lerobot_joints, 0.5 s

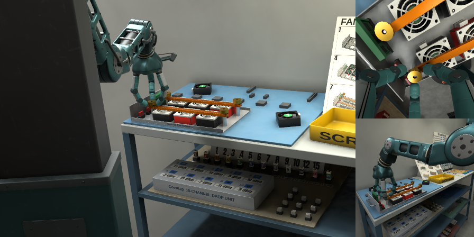R joints 13 20 83 11 -64 163, 551 -89 950, 0 0 -100, -100 -4 0, 33, tips 0 -25 153, 22 13 153, -21 12 152. Torso joints 834. Base. Camera -955 -338 1444, 93 11 -35, 8 -99 -11
{"j1.pos": 13.0, "j2.pos": 19.6, "j3.pos": 83.0, "j4.pos": 10.9, "j5.pos": -63.9, "j6.pos": 163.4, "grip.pos": 22, "thumb_x.pos": 0.0, "thumb_y.pos": -24.7, "thumb_z.pos": 152.5, "index_x.pos": 21.8, "index_y.pos": 12.6, "index_z.pos": 152.7, "middle_x.pos": -21.2, "middle_y.pos": 12.2, "middle_z.pos": 152.2, "t1.pos": 833.5, "forward.pos": 0.0, "left.pos": 0.0, "turn_left.pos": 0.0}

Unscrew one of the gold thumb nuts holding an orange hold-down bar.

{"j1.pos": 12.9, "j2.pos": 19.6, "j3.pos": 82.7, "j4.pos": 10.5, "j5.pos": -63.8, "j6.pos": 163.8, "grip.pos": 17, "thumb_x.pos": 0.0, "thumb_y.pos": -19.7, "thumb_z.pos": 152.5, "index_x.pos": 16.8, "index_y.pos": 9.6, "index_z.pos": 152.7, "middle_x.pos": -17.1, "middle_y.pos": 10.2, "middle_z.pos": 152.2, "t1.pos": 833.5, "forward.pos": 0.0, "left.pos": 0.0, "turn_left.pos": 0.0}
